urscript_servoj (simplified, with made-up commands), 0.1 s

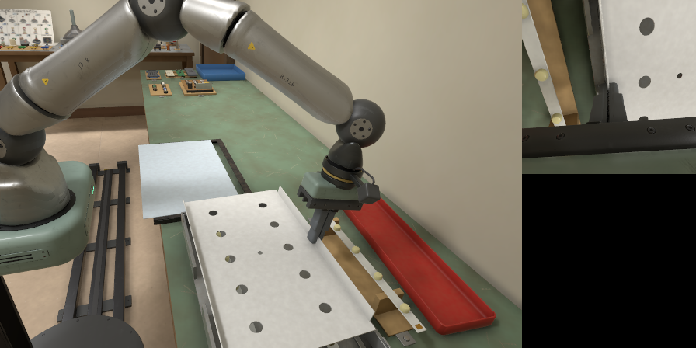R joints 15 47 -19 74 9 71 57, 561 -275 64, -20 0 -98, -98 0 20, 1. Torso joints 440. Base. Camera 278 -699 461, 32 82 -48, 94 -33 6
servoj([0.2578, 0.8263, -0.3311, 1.2965, 0.1496, 1.2318, 0.9971])
rq_move(253)
set_torso([0.440])
set_base([0.000, 0.000, 0.0000])

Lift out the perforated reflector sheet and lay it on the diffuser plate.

servoj([0.1773, 0.7697, -0.3305, 1.4019, 0.1489, 1.1985, 1.0608])
rq_move(255)
set_base([0.000, 0.000, -0.0001])
